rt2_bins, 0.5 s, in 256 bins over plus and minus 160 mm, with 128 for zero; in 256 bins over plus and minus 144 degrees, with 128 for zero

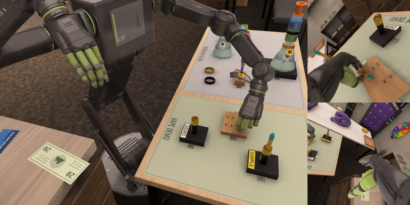R 340 -338 428, 0 0 -100, 100 0 0, 96, tips 15 -12 123, 21 106 124, 4 106 125, -13 107 122, -28 104 102. L 584 118 43, 1 0 -100, -21 98 -1, 23, tips 15 -29 124, 24 -67 125, 6 -67 125, -10 -40 66, -22 -39 59. Base. Camera 838 -587 738, -57 53 -63, 72 69 -7

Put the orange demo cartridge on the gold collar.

0 128 128 128 128 128 128 0 128 128 128 128 128 128 128 128 128 128 128 128 128 128 128 128 128 128 128 128 128 214 128 124 129 128 133 128 128 132 129 128 128 128 128 128 129 128 128 128
